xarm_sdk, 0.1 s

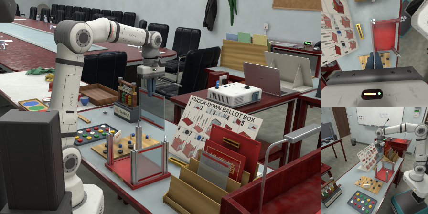R 413 -288 341, -2 -2 -100, -61 79 0, 3. Base. Camera -964 -350 755, 95 1 -32, 2 -100 2
arm.set_servo_cartesian([413.0, -288.3, 340.7, -180.0, -1.7, -142.4])
arm.set_gripper_position(26)
base.move(0.0, 0.0, 0.0)

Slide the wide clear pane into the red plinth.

arm.set_servo_cartesian([413.0, -288.3, 323.3, -180.0, -1.7, -142.4])
arm.set_gripper_position(1)
base.move(0.1, 0.0, 0.0)
